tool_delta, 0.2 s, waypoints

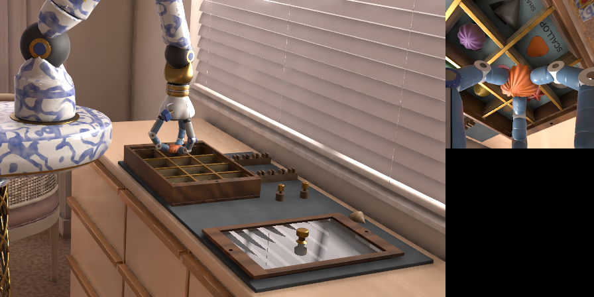R -87 531 1809, 0 100 1, -72 -1 69, 31, tips 0 -24 132, 20 11 132, -20 11 132. Base. Camera 614, 2 27 96, 100 -7 0

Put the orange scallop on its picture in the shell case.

R532515503499501481486t500504498i494497497m506497497 B500500500
